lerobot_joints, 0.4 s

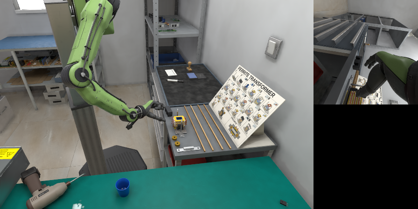R joints -44 30 87 36 -44, 264 -329 910, 84 -33 -44, 43 89 16, 78, tips 15 0 125, 24 93 126, 7 93 125, -10 40 66. Torso joints 904. Base. Camera -154 -1077 1519, 38 75 -54, 89 -46 -1
{"j1.pos": -44.4, "j2.pos": 30.2, "j3.pos": 87.2, "j4.pos": 35.7, "j5.pos": -44.5, "grip.pos": 82, "thumb_x.pos": 15.4, "thumb_y.pos": -0.2, "thumb_z.pos": 124.5, "index_x.pos": 23.7, "index_y.pos": 93.3, "index_z.pos": 125.7, "middle_x.pos": 6.5, "middle_y.pos": 93.0, "middle_z.pos": 125.5, "ring_x.pos": -9.5, "ring_y.pos": 39.6, "ring_z.pos": 65.6, "t1.pos": 903.9, "forward.pos": 0.0, "left.pos": 0.0, "turn_left.pos": 0.0}

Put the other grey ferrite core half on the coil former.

{"j1.pos": -44.8, "j2.pos": 30.7, "j3.pos": 91.9, "j4.pos": 27.9, "j5.pos": -37.4, "grip.pos": 51, "thumb_x.pos": 14.5, "thumb_y.pos": 15.7, "thumb_z.pos": 124.6, "index_x.pos": 23.6, "index_y.pos": 78.4, "index_z.pos": 125.8, "middle_x.pos": 6.5, "middle_y.pos": 75.1, "middle_z.pos": 125.5, "ring_x.pos": -9.5, "ring_y.pos": 39.7, "ring_z.pos": 65.6, "t1.pos": 903.9, "forward.pos": 0.0, "left.pos": 0.0, "turn_left.pos": 0.0}
